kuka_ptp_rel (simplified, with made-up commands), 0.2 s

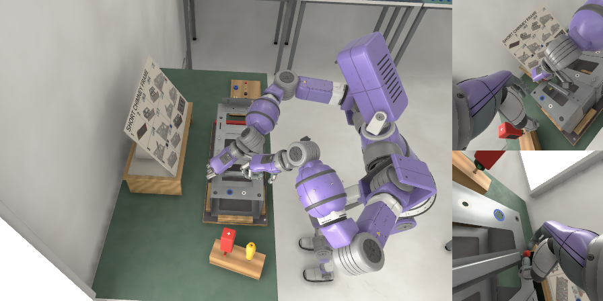R joints 120 16 -98 86 49 -58 32, 636 44 152, 35 -25 -90, 70 71 7, 11, tips 18 28 106, 19 62 107, 6 44 68, -10 41 60. L joints 136 59 -79 121 83 -81 47, 479 163 316, 2 0 -100, -96 29 -2, 60, tips 15 -9 124, 24 -84 125, 6 -84 125, -10 -40 66. Torso joints 404. Base. Camera 580 769 1211, 1 -62 -78, -100 -5 3

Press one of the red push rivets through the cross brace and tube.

R: PTP_REL {A1 0.03, A2 0.42, A3 1.53, A4 -1.73, A5 4.81, A6 1.10, A7 -2.74}
R: GRIP(10.4)
L: GRIP(60.3)
